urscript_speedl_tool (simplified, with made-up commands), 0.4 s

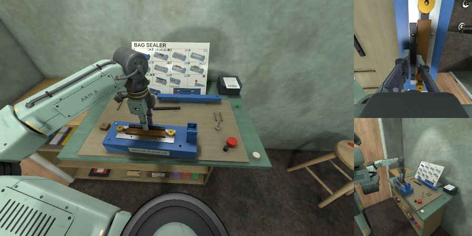R -121 409 354, 0 100 0, -11 0 -99, 14. Base. Camera 520, 0 73 69, 100 0 0

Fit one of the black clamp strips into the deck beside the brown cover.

speedl(in_tool([0.000, -0.001, -0.006, 0.00, -0.01, 0.00]), a=5)
rq_move(194)
set_base([0.000, 0.000, 0.000])
